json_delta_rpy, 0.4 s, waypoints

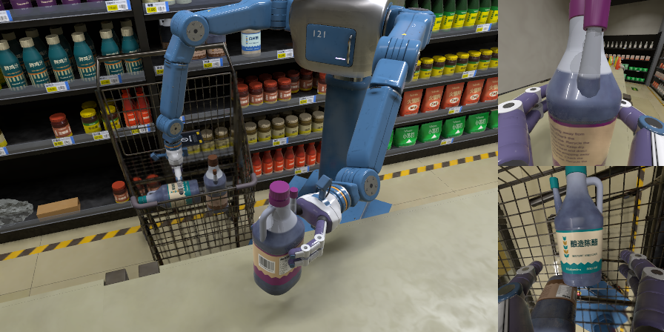R 483 -431 619, 0 0 -100, -73 -68 0, 114, tips 0 -66 145, 12 65 147, -12 65 146. L 898 169 982, 94 -35 -1, -35 -94 0, 78, tips 0 47 145, 12 -48 147, -12 -48 147. Camera 1337 375 1499, -70 -41 -59, -49 87 -3

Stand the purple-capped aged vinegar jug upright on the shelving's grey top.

{"right": {"position": {"x": 1.8, "y": 0.6, "z": -55.6}, "rotation": {"roll": -0.1, "pitch": -0.1, "yaw": 0.0}, "thumb": {"thumb_x": 0.0, "thumb_y": -0.3, "thumb_z": -0.1}, "index": {"index_x": 0.0, "index_y": 0.3, "index_z": -0.1}, "middle": {"middle_x": 0.0, "middle_y": 0.1, "middle_z": -0.1}}, "left": {"position": {"x": -0.5, "y": 0.6, "z": -5.7}, "rotation": {"roll": -0.1, "pitch": 0.7, "yaw": -0.1}, "grip": 0.92, "thumb": {"thumb_x": 0.0, "thumb_y": 20.9, "thumb_z": 0.1}, "index": {"index_x": 0.0, "index_y": -16.8, "index_z": -0.1}, "middle": {"middle_x": 0.0, "middle_y": -16.8, "middle_z": -0.1}}}
